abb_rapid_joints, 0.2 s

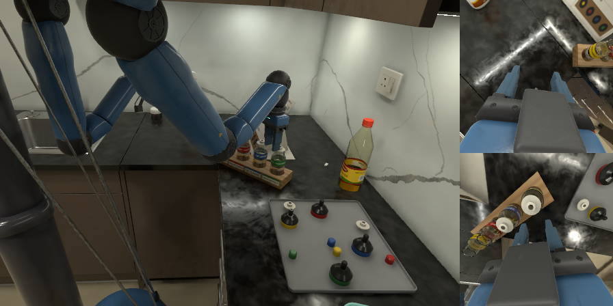R joints -9 31 84 -1 -112 26, 608 -134 168, 5 0 -100, -29 -96 -1, 37. L joints 20 -6 130 12 -88 -16, 481 309 185, 61 -1 -79, 0 -100 0, 66. Torso joints 776. Base. Camera -138 -650 616, 63 61 -48, 71 -70 5
T_ROB_R: MoveAbsJ [-8.9,31.3,83.8,-0.5,-112.2,25.8], vmax, fine, tool0;
T_ROB_R: g_MoveTo 36.9;
T_ROB_L: MoveAbsJ [19.6,-6.4,130.3,12.2,-88.0,-16.2], vmax, fine, tool0;
T_ROB_L: g_MoveTo 66.4;
Set_torso [776.1];
Set_base [0.0,0.0,0.0];

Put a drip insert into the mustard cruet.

T_ROB_R: MoveAbsJ [-4.4,25.3,89.8,-1.0,-110.2,18.7], vmax, fine, tool0;
T_ROB_R: g_MoveTo 42.9;
T_ROB_L: MoveAbsJ [19.7,-6.4,130.2,12.2,-88.0,-16.3], vmax, fine, tool0;
Set_base [-0.1,-0.2,0.0];
